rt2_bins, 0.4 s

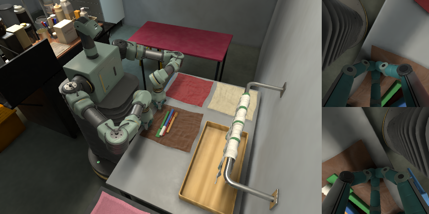R 353 -80 792, 0 0 -100, -50 87 0, 0, tips 0 -6 144, 5 3 144, -5 3 143. L 358 89 792, 0 0 -100, 50 86 0, 0, tips 0 7 143, 5 -2 144, -5 -2 144. Base. Camera 775 -720 1769, -31 61 -73, 91 41 -4

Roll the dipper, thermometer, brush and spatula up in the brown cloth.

0 130 128 138 128 128 128 211 128 128 128 128 128 128 128 128 128 130 128 138 128 128 128 213 128 128 128 128 128 128 128 128 128 128 128 128
